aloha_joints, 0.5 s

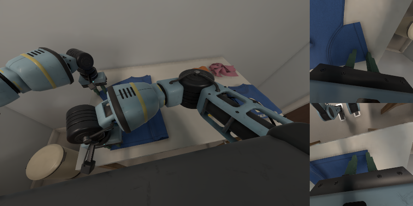R joints 106 -8 -92 98 -102 92 -74, 329 126 843, 1 -1 -100, 0 100 -1, 27. L joints 117 26 -102 66 92 -77 41, 639 204 837, 4 1 -100, -1 100 1, 29. Torso joints 388. Base. Head -11 54. Camera 192 -15 1281, 57 -12 -81, -20 -98 0
[2.041, 0.456, -1.774, 1.151, 1.607, -1.338, 0.710, 0.26, 1.851, -0.145, -1.604, 1.708, -1.785, 1.612, -1.287, 0.24, 0.388, 0.000, 0.000, 0.000, -0.200, 0.948]

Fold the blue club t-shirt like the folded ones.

[2.029, 0.452, -1.774, 1.142, 1.602, -1.330, 0.706, 0.25, 1.844, -0.145, -1.613, 1.703, -1.793, 1.604, -1.290, 0.24, 0.388, 0.000, 0.000, 0.000, -0.200, 0.948]
